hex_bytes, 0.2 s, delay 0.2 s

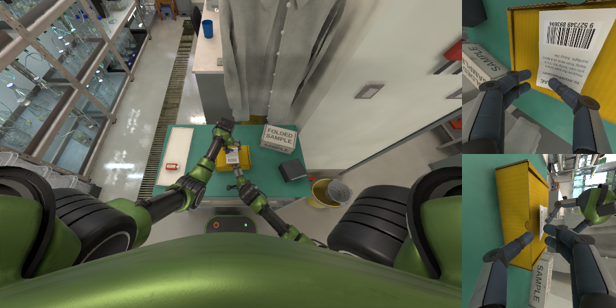R 27 826 324, -27 35 90, -11 -94 33, 16, tips 0 -17 146, 12 15 146, -12 16 147. L 25 828 457, 49 87 4, -87 50 -6, 27, tips 0 24 146, 12 -20 146, -12 -21 146. Base. Head 0 63. Camera 932, 0 89 45, 100 0 0

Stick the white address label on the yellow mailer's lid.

62C85775B8877F3816E038008008008008008008008008007F07D078478970780A9EE8007D57FD800800800800800800800800800800800
